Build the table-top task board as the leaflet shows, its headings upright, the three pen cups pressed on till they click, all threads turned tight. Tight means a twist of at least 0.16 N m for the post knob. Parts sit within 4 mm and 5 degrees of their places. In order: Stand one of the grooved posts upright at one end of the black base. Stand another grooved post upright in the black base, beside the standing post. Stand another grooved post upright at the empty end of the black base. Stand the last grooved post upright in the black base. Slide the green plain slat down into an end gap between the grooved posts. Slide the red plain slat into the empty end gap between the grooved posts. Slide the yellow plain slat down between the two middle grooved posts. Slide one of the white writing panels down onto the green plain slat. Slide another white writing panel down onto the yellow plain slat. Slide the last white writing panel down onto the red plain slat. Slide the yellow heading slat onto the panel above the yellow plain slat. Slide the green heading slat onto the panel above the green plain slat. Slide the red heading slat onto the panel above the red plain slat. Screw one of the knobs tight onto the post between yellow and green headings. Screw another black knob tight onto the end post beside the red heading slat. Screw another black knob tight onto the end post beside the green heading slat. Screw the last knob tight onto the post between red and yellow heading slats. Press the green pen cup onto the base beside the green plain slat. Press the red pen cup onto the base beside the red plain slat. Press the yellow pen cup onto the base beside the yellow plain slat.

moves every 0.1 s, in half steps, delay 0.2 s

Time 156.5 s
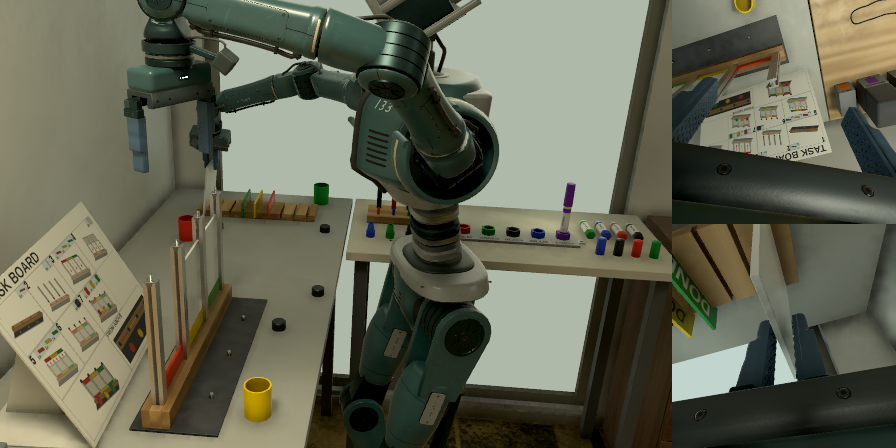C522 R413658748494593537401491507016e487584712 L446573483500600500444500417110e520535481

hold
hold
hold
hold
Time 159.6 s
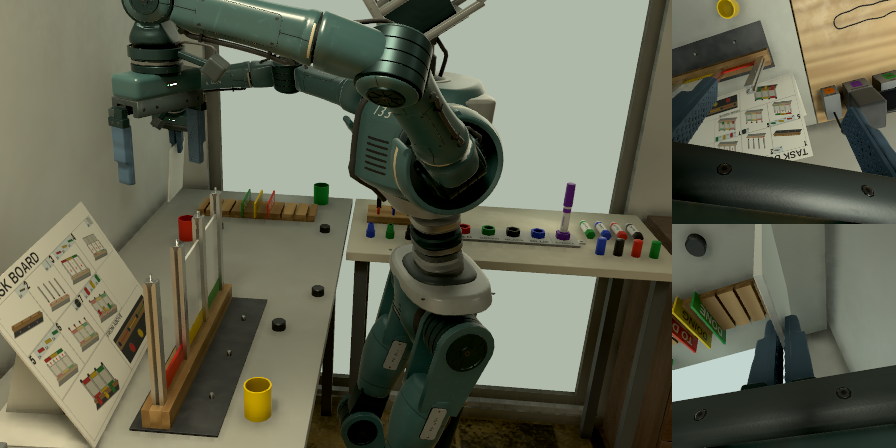C522 R396636715494593537401491507004e474576690 L445573471500600500444500417110e518535468

hold
R504482477497510505500
R508462454493524507500
R512454439484548515500
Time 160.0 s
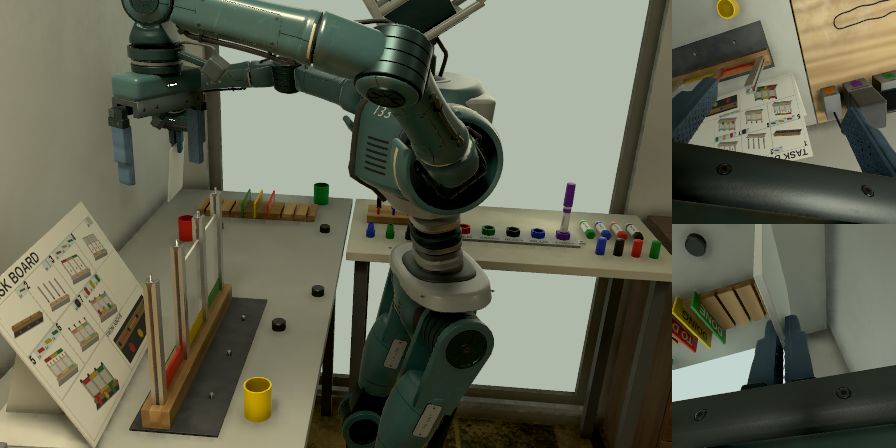C522 R396636715494593537401491507004e474576690 L445573471500600500444500417110e518535468

R514456431477570522500
R514460431475580523500
R515464433473586519500
R515466433474588517500
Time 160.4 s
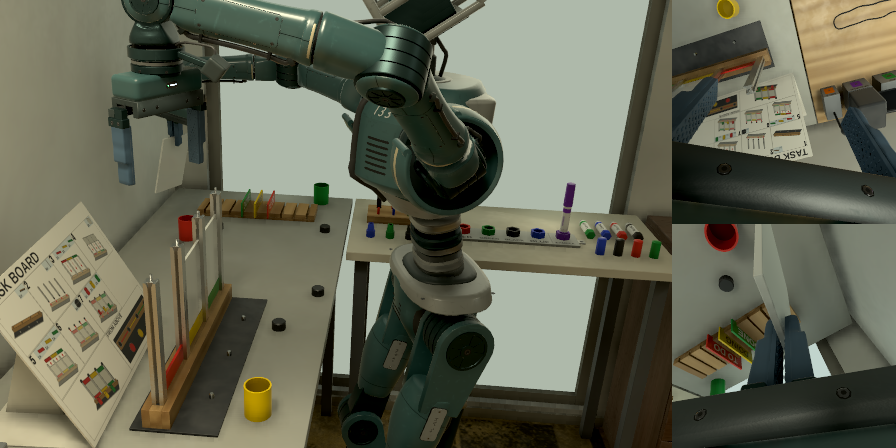C522 R398627702494596529411482541004e476573692 L445573470500600500444500417110e518535468

R514466431474588513500
R514468431473590509500
R515468433475590506500e504488501
R514470431476590502500e506486501
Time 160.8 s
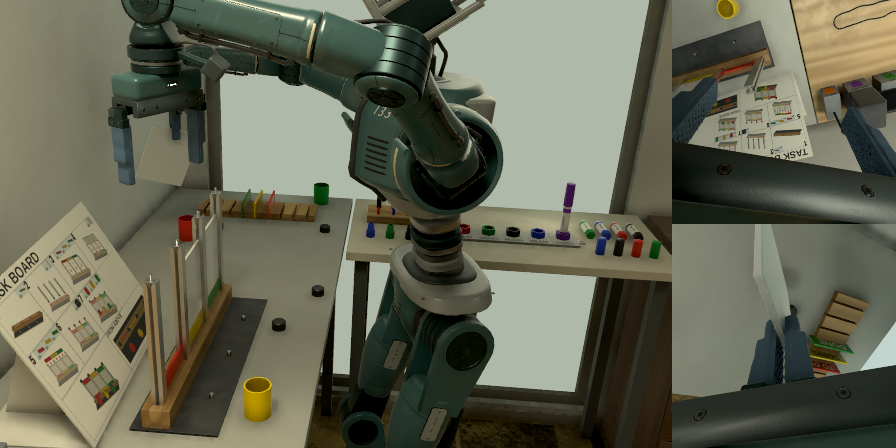C522 R401620687495599513458486590004e478572693 L445573471500600500444500417110e518535468

R516470430475590498500
R516472430475590494500
R516472430474590492500
R516472430476588488500
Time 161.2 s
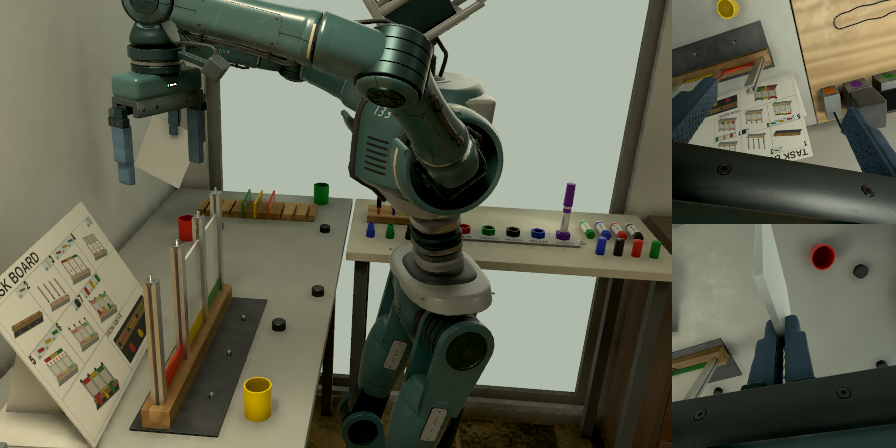C522 R405613671496600497526504597004e479570693 L445573471500600500444500417110e518535468

R516470428475588484500
R516472428476588480500
R518472426476586476500e502488498
R520470415477580475500
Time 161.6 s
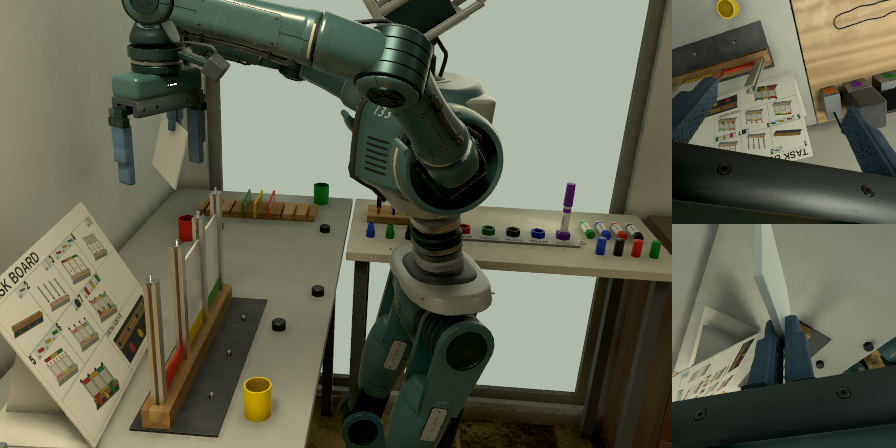C522 R408607656497598481581514557004e479569693 L445573471500600500444500417110e518535468

R524466405482568477500
R528464392489542486500
R529462385497516494500
R531464383
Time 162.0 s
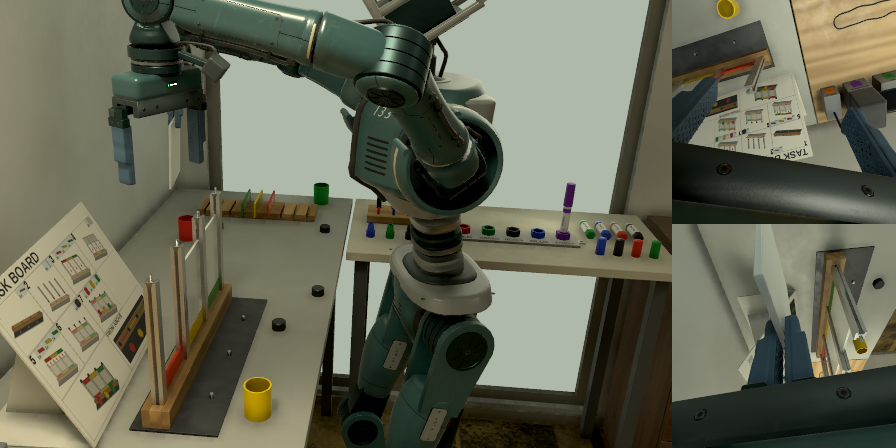C522 R412600637497594466600503499004e478566692 L445573471500600500444500417110e518535468

R531468383
R530470381e468462443
R528472381
R528476379498500500500
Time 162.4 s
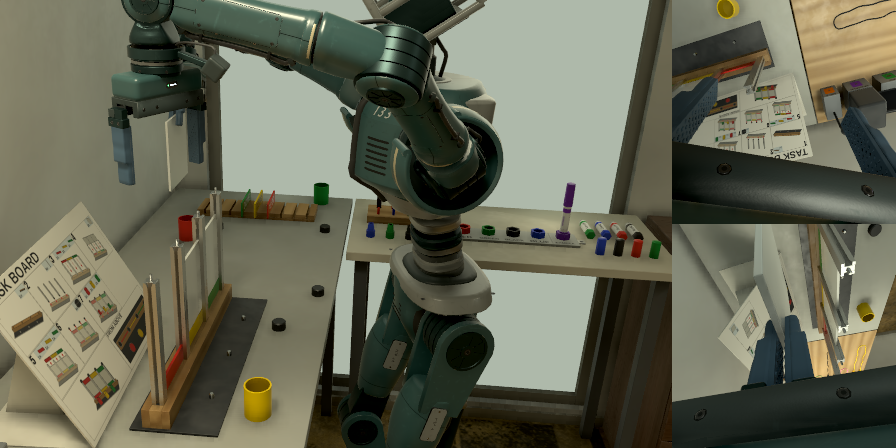C522 R419593611497594466600500492004e471561683 L445573471500600500444500417110e518535468

R526480378
R523482376
R521486377
R521492377
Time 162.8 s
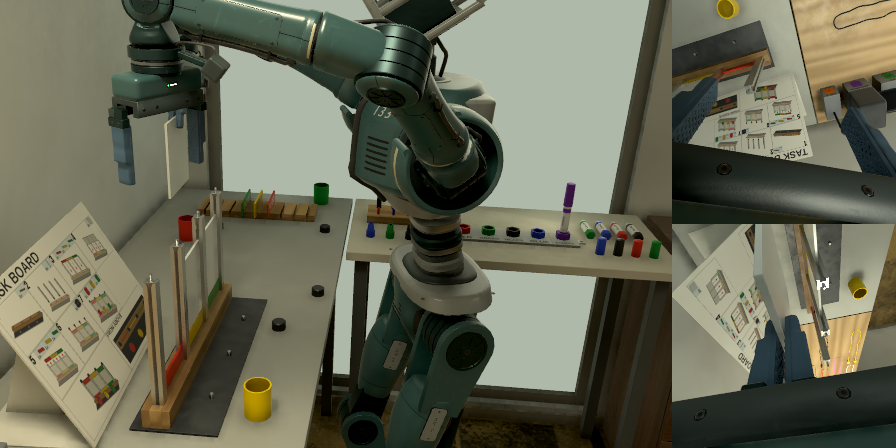C522 R425587584497594465600500492004e463553667 L445573471500600500444500417110e518535468

R519494377
R517498377
R515500376
R513502374
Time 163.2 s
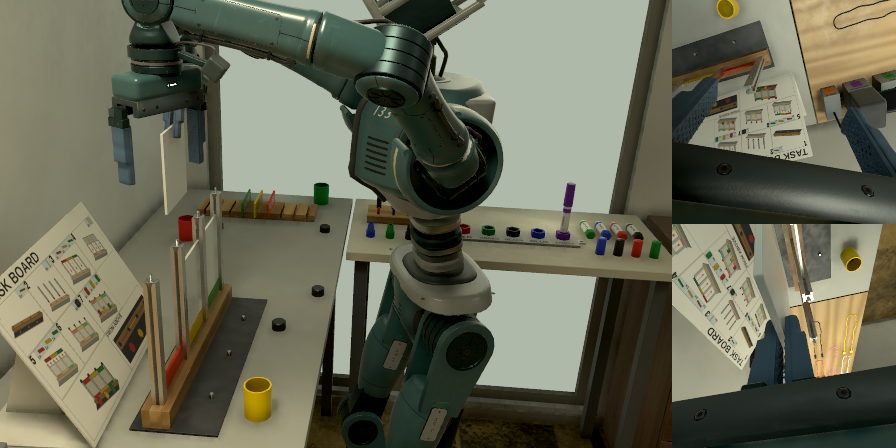C522 R429585556497594465600500492004e458548644 L445573471500600500444500417110e518535468

R513504376
R512506382
R509508397
R505514432
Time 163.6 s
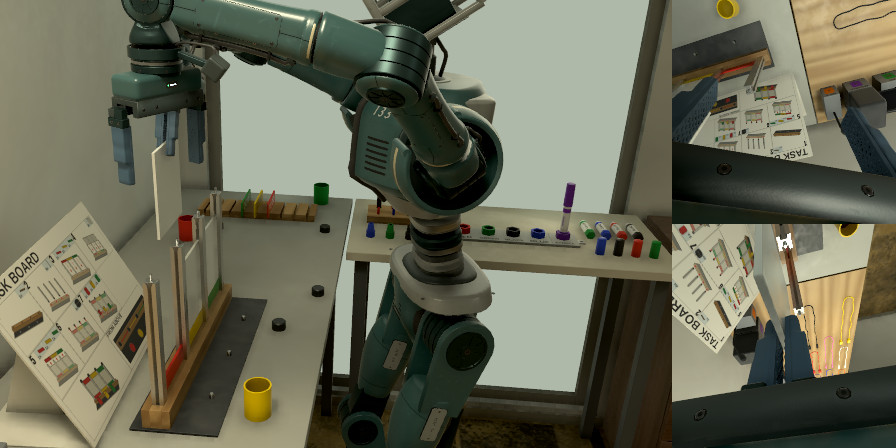C522 R432586528497594465600500492004e460548617 L445573471500600500444500417110e518535468

R500518465
R496510490
hold
hold
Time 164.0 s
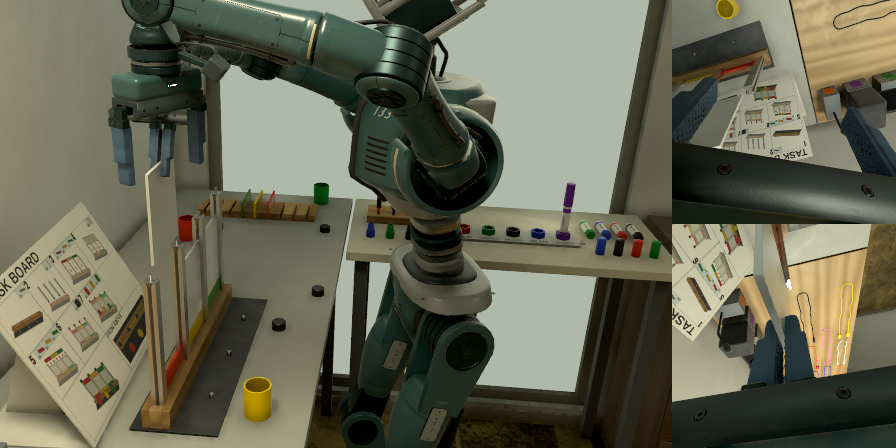C522 R434589512497594465600501492004e466552599 L445573470500600500444500417110e518535468

R500500500
hold
R500504500
R500510500
R498512500
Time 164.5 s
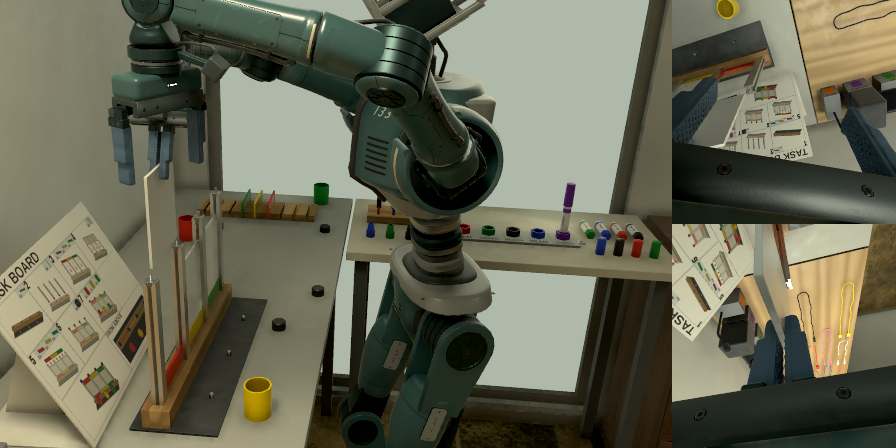C522 R433589512496594465600501492004e465552599 L445573470500600500444500417110e518535468

R498510500
R500510500
R500510500
R500510500
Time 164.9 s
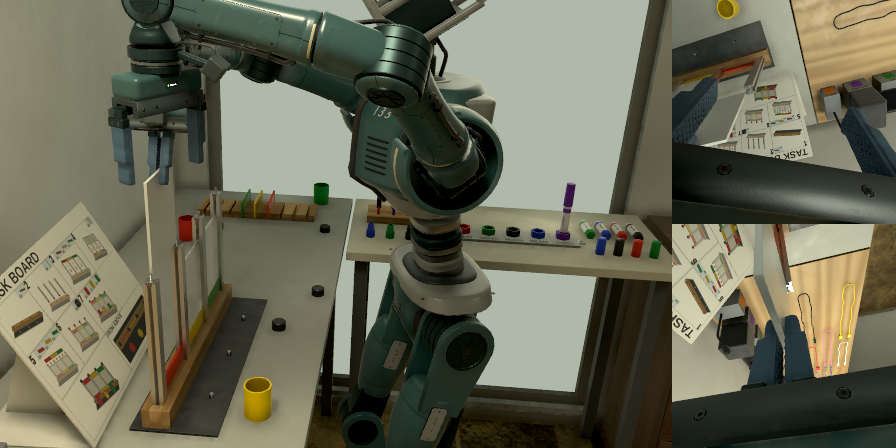C522 R433592512496594465600501492004e465553599 L445573470500600500444500417110e518535468

R500510500
R500510500
R500512500
R500510502
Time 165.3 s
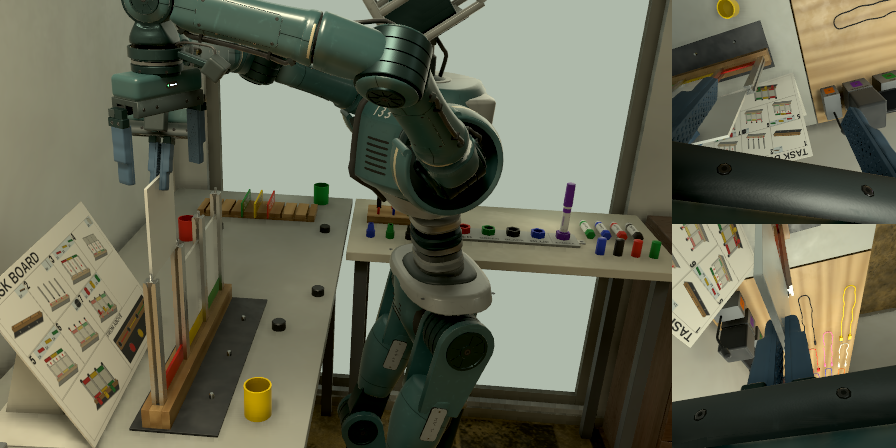C522 R433594512496594465600501492004e464554600 L445573470500600500444500417110e518535468

hold
R500500500
hold
hold
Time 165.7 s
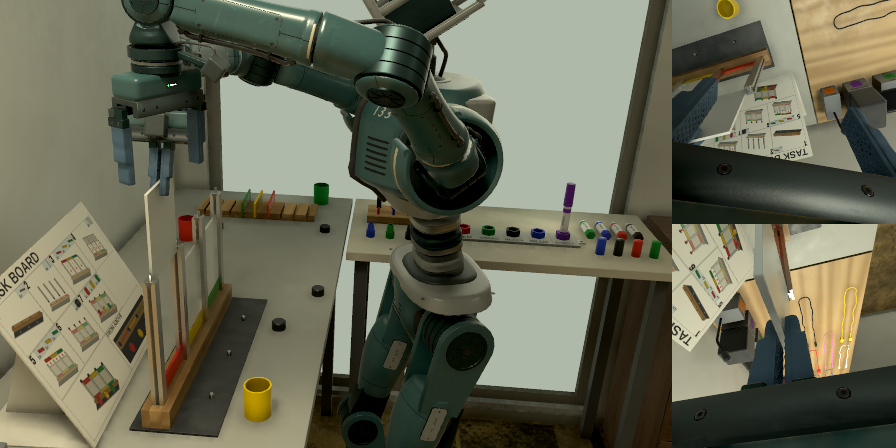C522 R433596512497594465600501492004e463555600 L445573471500600500444500417110e518535468

R502524500
R502552500
R498570500
R498578500
R500582500
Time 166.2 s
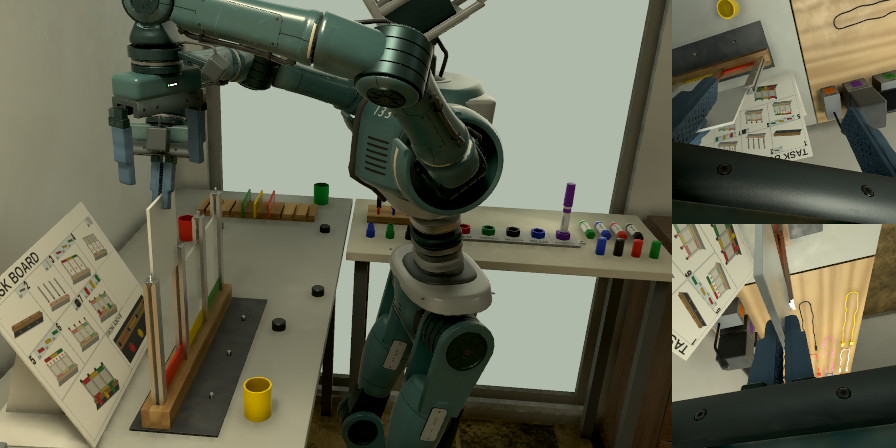C522 R434604512496594465600501492004e462557601 L445573471500600500444500417110e518535468

R500586500
R500588500
R500588500
R500582502
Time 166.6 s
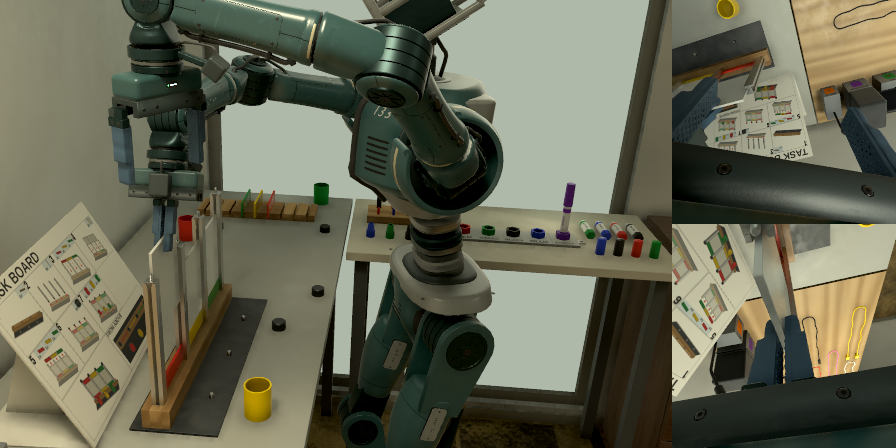C522 R434623512497594465600501493004e459565603 L445573471500600500444500417110e518535468

R500572502
R500552500
R500530500
R500512500
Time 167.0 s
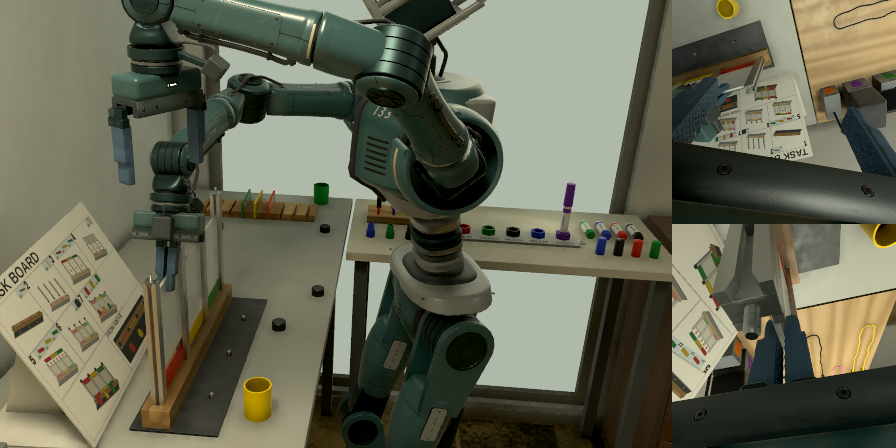C522 R434640512497593465600501493004e458574602 L445573471500600500444500417110e518535468

hold
R500500500
hold
R500500500500500500516
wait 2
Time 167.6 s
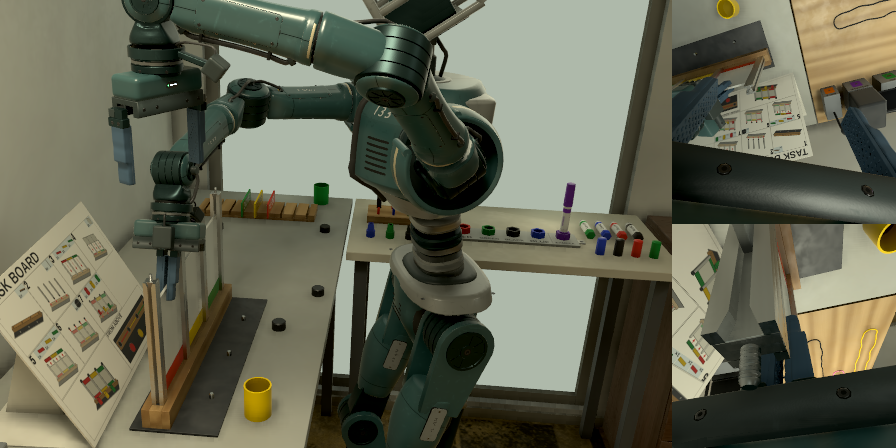C522 R434643512497593465600501493004e458577602 L445573471500600500444500417110e518535468

hold
hold
hold
R500480500
R500458500
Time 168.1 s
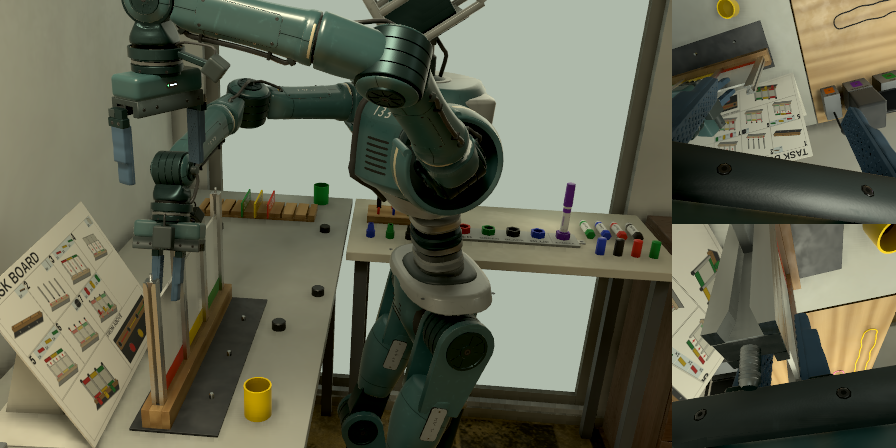C522 R434643512497593465600501493020e458577602 L445573471500600500444500417110e518535468

R500446500
R500444500
R498442500
R499442504
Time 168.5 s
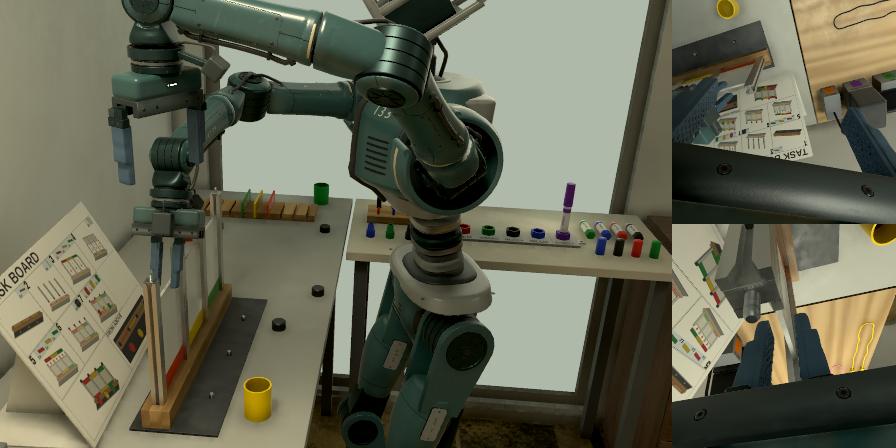C522 R434635512497593465600501493020e458573602 L445573471500600500444500417110e518535468

R502448526
R505454554
R507462588502496500500
R510470614502492502500
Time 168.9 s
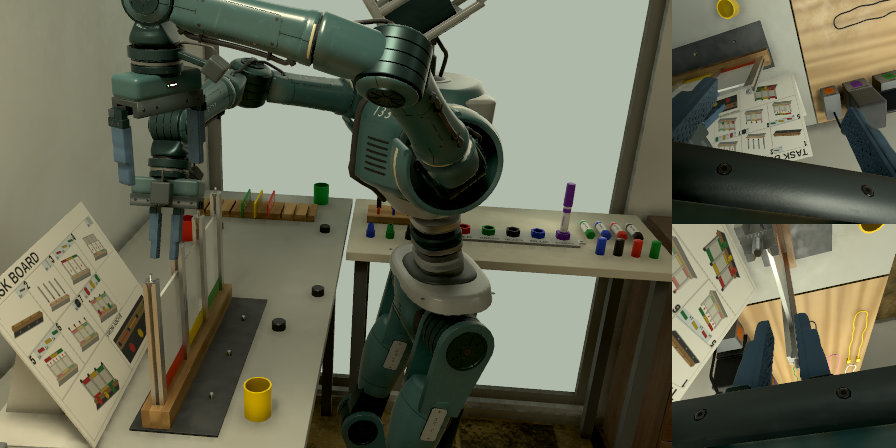C522 R434623514497593465600501493020e458566606 L445573470500600500444500417110e518535468

R509480624503484506500
R510486628508474509500
R508492630510460512500e505486613
R508496630513448514500e513492609
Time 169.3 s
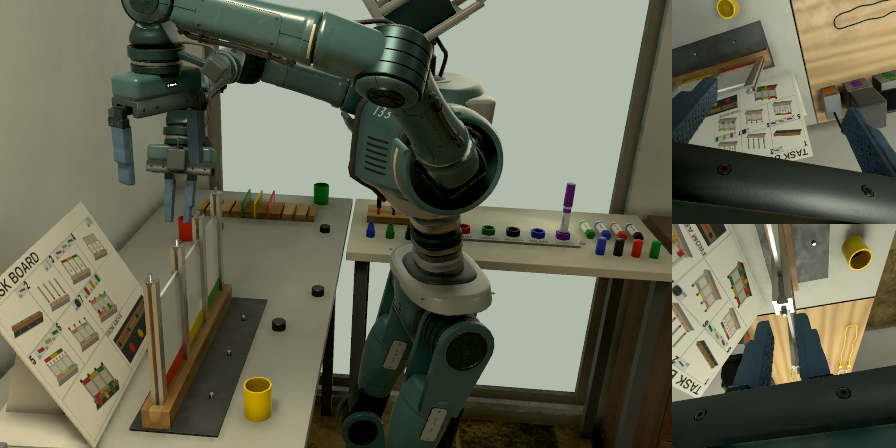C522 R436616537497594465600503499020e454558629 L445573471500600500444500417110e518535468

R506500631515440516500
R506502631515436516500
R506506631515434516500
R506510631515434514500
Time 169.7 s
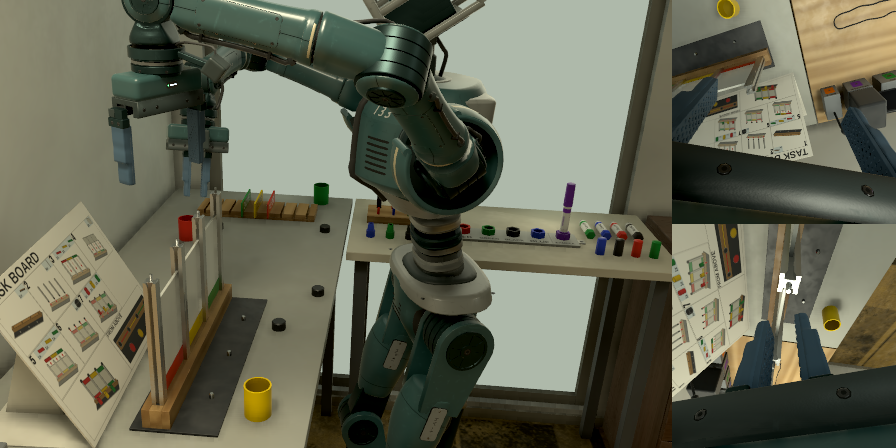C522 R438614565497596472593513535020e457557654 L445573471500600500444500417110e518535468

R504512631514434512500
R504514631514434512500
R504516629514434510500e557522584
R504518631514434508500
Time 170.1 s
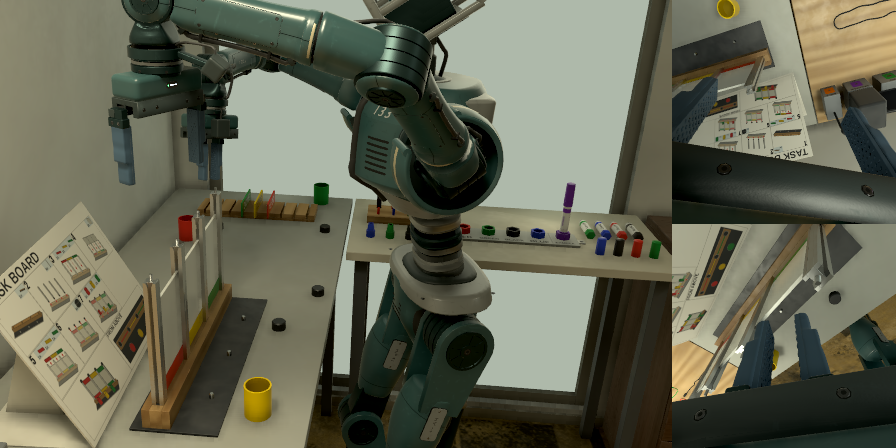C522 R439616594498598481563516576020e465561676 L445573471500600500444500417110e518535468

R504520629514434508500
R504522629513434506500
R504524629515432504500
R506526629515432504500
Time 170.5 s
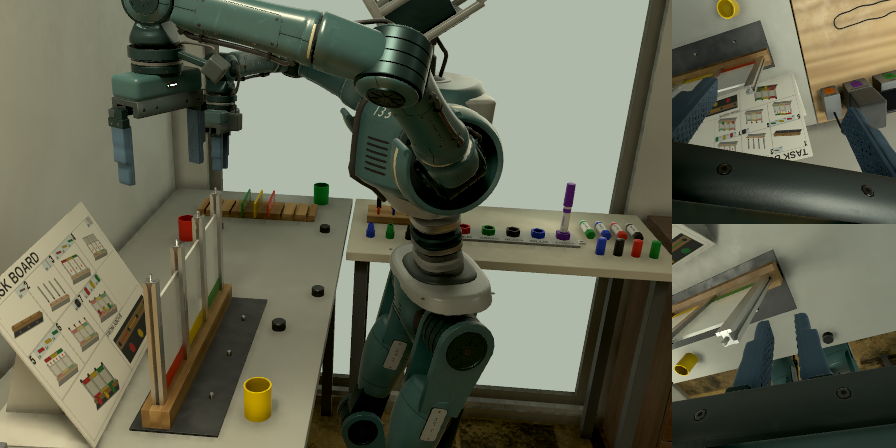C522 R441619622499599489518511598020e479568694 L445573471500600500444500417110e518535468

R504528627514434502500
R504530627514434500500
R504534627514434498500
R503536625511434496500
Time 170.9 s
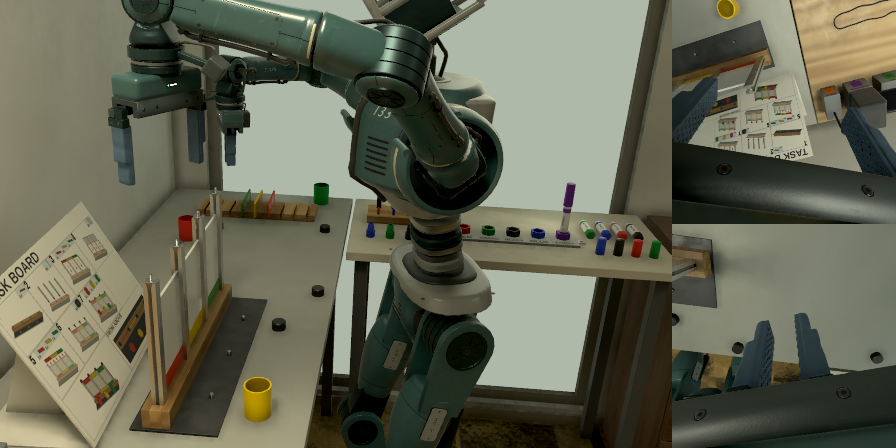C522 R442624651499600499467501594020e495576705 L445573471500600500444500417110e518535468

R505538623511432496500
R505542623513432496500
R505544621513434494500
R504548619513436492500e536516506 Le502500500
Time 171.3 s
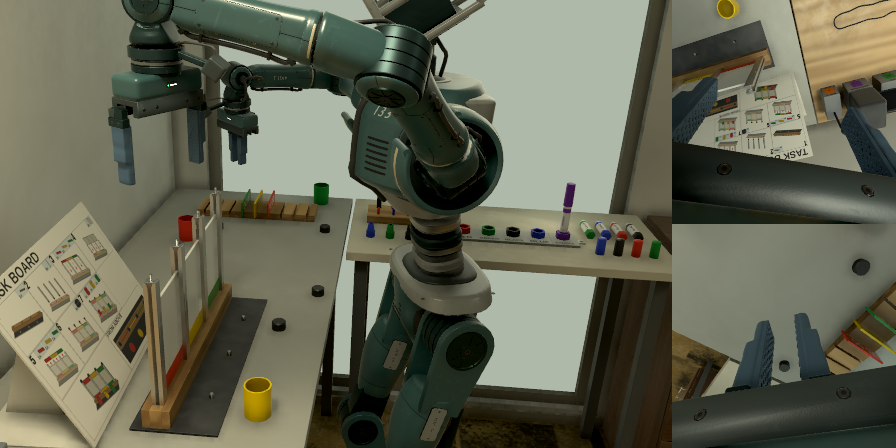C522 R443632679500600507425495566020e510582710 L445573471500600500444500417110e518535468

R506552617511444492500e529516503
R506556615509452492500
R507562610507466493500
R506570606503478495500
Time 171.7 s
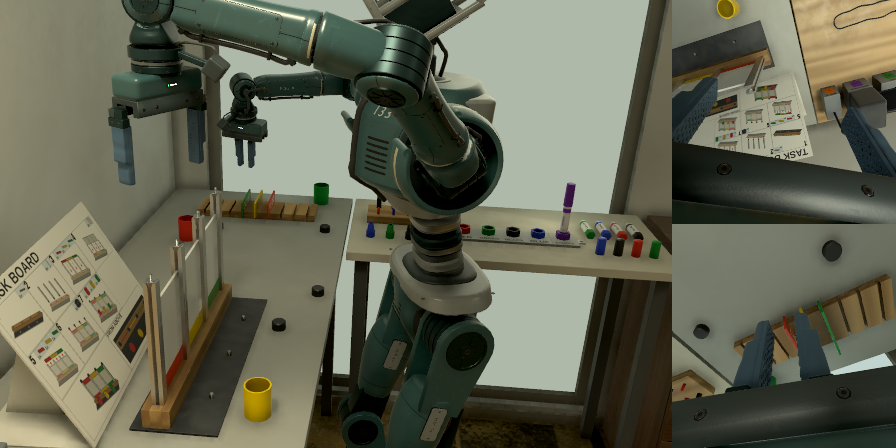C522 R445643705501599516403497525020e518585712 L445573471500600500444500417110e518535468

R504578595
R503582579
R502572548502498502500
R499556518
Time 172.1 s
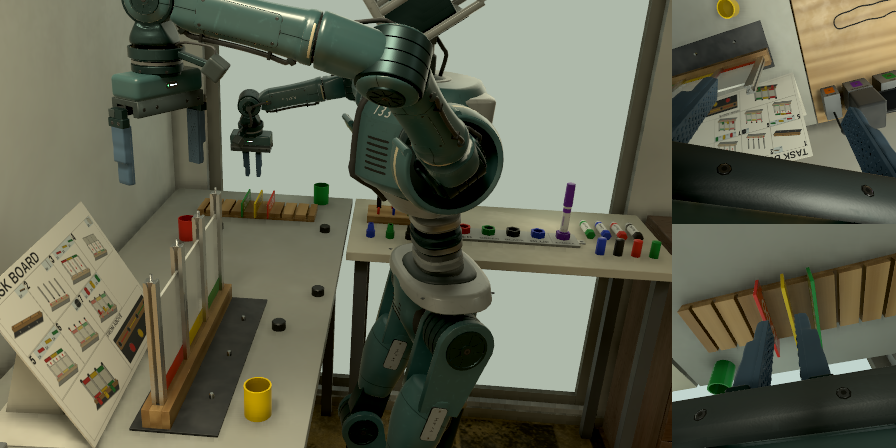C522 R447658728502598518400501507020e519585712 L445573471500600500444500417110e518535468

R499530504
R498510500
hold
hold
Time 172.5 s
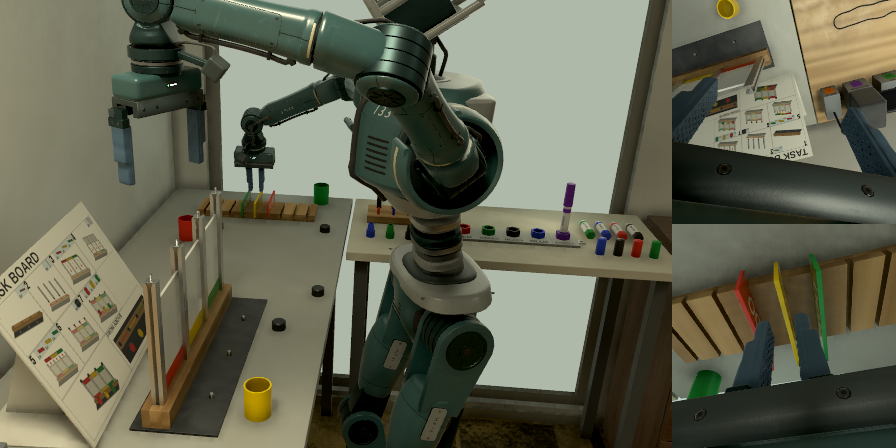C522 R448670735501598519400500506020e514584711 L445573470500600500444500417110e518535468

R500512524500502500500
R502524548
R502536546
R502540532500500500496
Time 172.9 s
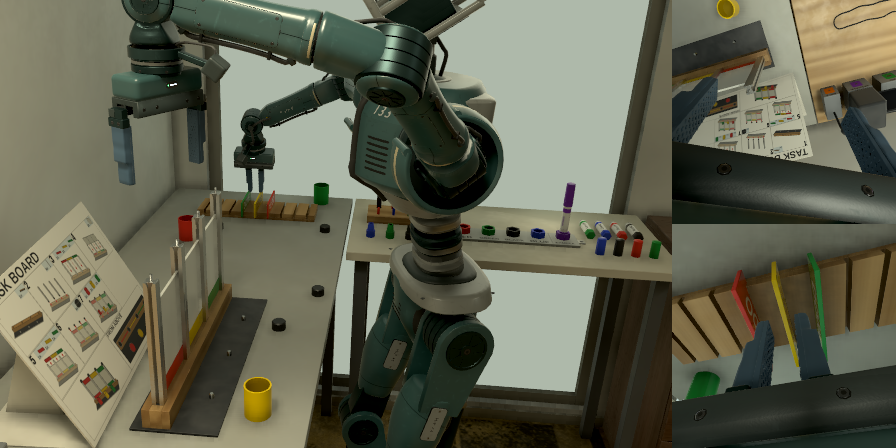C522 R448672737501598519400500507020e512584711 L445573470500600500444500417110e518535468

R501542518
R501538506
R500524500
hold
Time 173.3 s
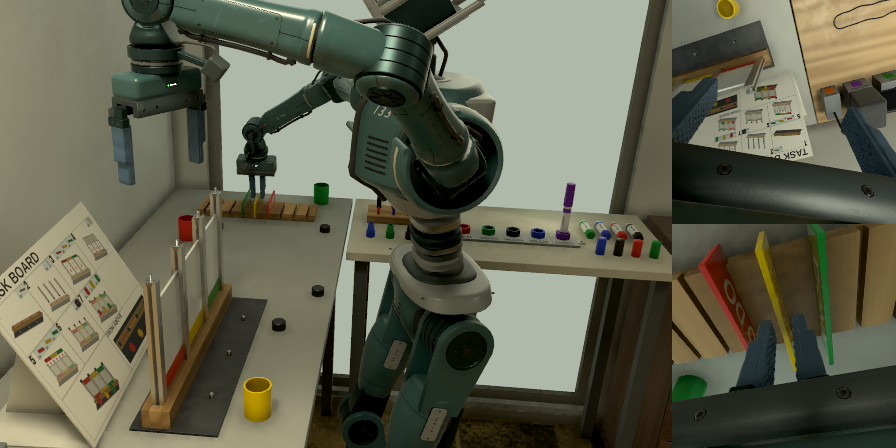C522 R448680745502598519400500507016e505585709 L445573471500600500444500417110e518535468

hold
R500500500500500500484
R500500500
hold
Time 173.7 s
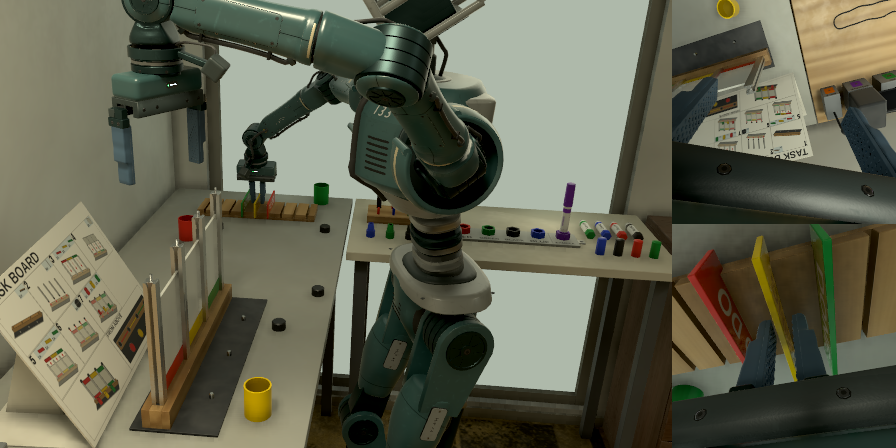C522 R448683745502598519400500507016e503585708 L445573471500600500444500417110e518535468

hold
hold
hold
R498474498
R497448492
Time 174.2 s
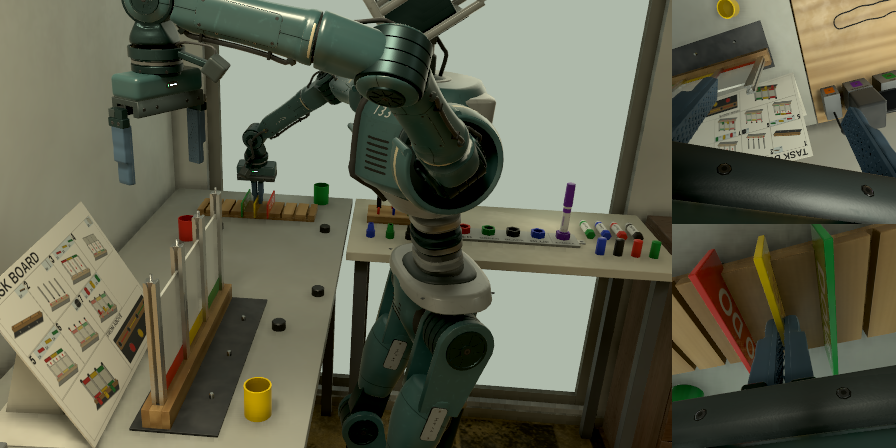C522 R448683745502598519400500507004e503585708 L445573471500600500444500417110e518535468

R489430469
R484420442
R479424414
R476436397
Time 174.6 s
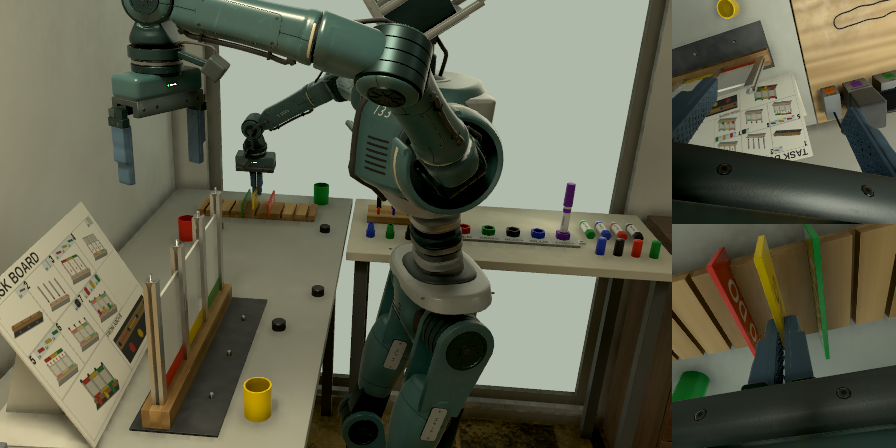C522 R447674742501598519400500507004e509584710 L445573471500600500444500417110e518535468

R476444386
R478448384
R478452382
R480454382
